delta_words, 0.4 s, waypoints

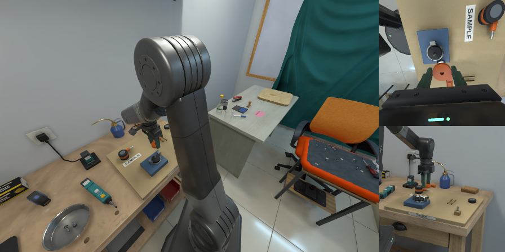R -189 515 476, 0 100 1, -77 0 64, 47. Base. Camera 658, 0 63 77, 100 0 0

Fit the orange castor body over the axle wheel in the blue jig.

R right 2 near 31 tipaway 0 close 12 B500500500
